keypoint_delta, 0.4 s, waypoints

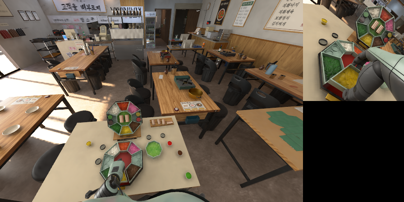R -217 785 196, 0 100 0, -10 0 100, 76, tips 20 8 149, 31 103 150, 8 104 149, -14 52 68. Base. Head 38 40. Camera 1684, 0 64 77, 100 0 0

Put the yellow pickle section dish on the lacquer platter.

R503530498498499515501499486t501516499i499492500m500492499r500500500 B500500500
